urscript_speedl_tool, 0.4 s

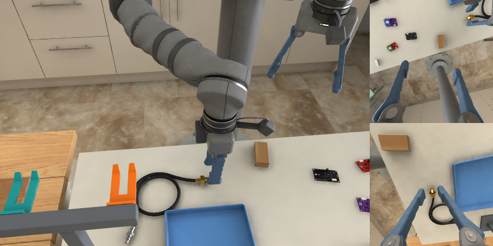R 65 567 392, 0 100 0, 6 0 -100, 36. L 264 403 522, 0 100 0, -93 0 37, 124. Camera 622, 0 72 69, 100 0 0

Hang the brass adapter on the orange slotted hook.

speedl(in_tool([-0.003, 0.003, 0.043, 0.00, 0.02, 0.01]), a=5) # right
rq_move(181) # right
speedl(in_tool([0.000, 0.000, 0.000, 0.00, 0.00, 0.00]), a=5) # left
rq_move(0) # left
